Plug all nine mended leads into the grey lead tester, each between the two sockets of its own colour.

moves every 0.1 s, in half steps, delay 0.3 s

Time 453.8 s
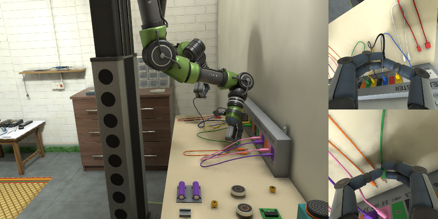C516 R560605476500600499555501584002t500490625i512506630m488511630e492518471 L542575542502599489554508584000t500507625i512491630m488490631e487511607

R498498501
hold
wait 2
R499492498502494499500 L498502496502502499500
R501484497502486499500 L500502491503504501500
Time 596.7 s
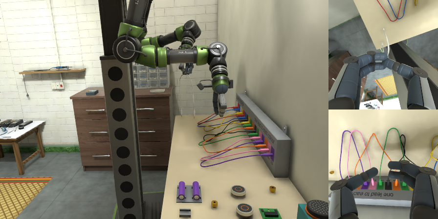C516 R548577478501600493505507600020t500481630i512518630m488518631e463512502 L525551575497600498449497414000t500506628i512499630m488499630e459511626

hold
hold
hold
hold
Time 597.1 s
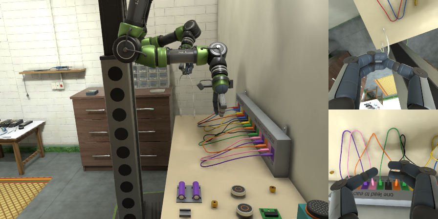C516 R548577478501600493505507600020t500481630i512518630m488518631e463512502 L525551575497600498449497414000t500506628i512499630m488499630e459511626

L499500498500494500500
L498500496500488500500
L498502492502480499500
L496504488502470499500
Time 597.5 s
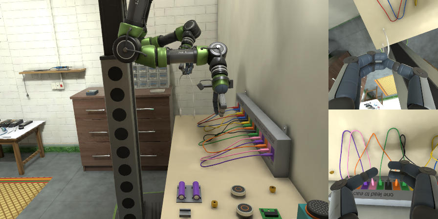C516 R548577478501600493505507600020t500481630i512518630m488518631e463512502 L525551574497600498449496414000t500506628i512499630m488499630e459511626

L496506484502460499500
L496506480501452497500
L495508473501446497500
L495510469501442497500
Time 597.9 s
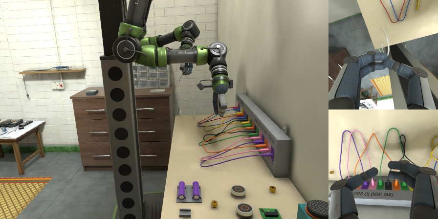C516 R548577478501600493505507600020t500481630i512518630m488518631e463512502 L525551573497600498459497409000t500506628i512499630m488499630e458510628

L495514455501446497500
L497518443501454497500
L499524426499466498500
L502528413499476498500
